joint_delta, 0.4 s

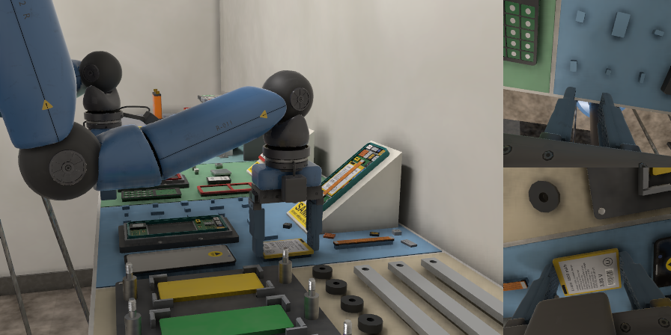R joints -13 5 103 0 -108 102, 453 -125 14, 0 1 -100, -100 -3 0, 77. L joints -26 -39 142 0 -103 -153, 186 162 39, 0 0 -100, 1 -100 0, 30. Torso joints 699. Base. Camera 224 -891 314, 22 95 -22, 97 -23 0

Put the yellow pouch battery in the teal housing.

R475488553500459525494 L499499500500501501500 B500500500
